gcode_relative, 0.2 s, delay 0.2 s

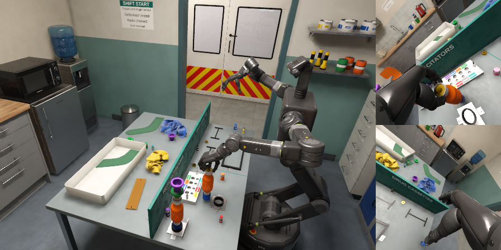R 417 -130 392, 0 0 -100, 100 0 0, 96, tips 15 -12 123, 21 106 124, 4 106 125, -13 107 122, -28 104 102. L 377 519 215, 0 0 -100, -100 -6 0, 32, tips 15 -23 124, 24 -70 126, 6 -71 125, -9 -40 60, -21 -41 55. Base. Camera 171 1434 1009, 29 -81 -50, -94 -35 3

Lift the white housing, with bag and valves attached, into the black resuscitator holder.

T2 G91 G1 X-12.4 Y0.3 Z4.9 A0.0 B0.0 C0.0 S17.2
T2 M100 (little) -0.5 -1.2 -0.8
